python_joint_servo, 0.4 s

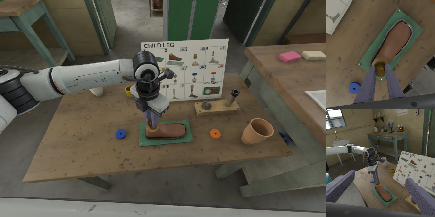R joints -6 56 55 113 -48 94 -19, 333 -328 431, 38 88 -29, 83 -46 -30, 128. L joints 75 23 -84 99 -104 92 38, 430 58 112, 0 0 -100, -61 -79 0, 23. Torso joints 336. Base. Head 2 53. Camera 144 3 577, 61 2 -79, 4 -100 0
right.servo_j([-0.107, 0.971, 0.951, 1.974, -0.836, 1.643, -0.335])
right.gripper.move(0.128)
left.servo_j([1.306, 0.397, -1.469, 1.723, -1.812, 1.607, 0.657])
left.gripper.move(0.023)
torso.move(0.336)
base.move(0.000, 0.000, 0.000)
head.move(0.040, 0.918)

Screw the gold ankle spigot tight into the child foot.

left.servo_j([1.353, 0.401, -1.527, 1.725, -1.776, 1.562, -0.226])
left.gripper.move(0.014)
head.move(0.040, 0.917)
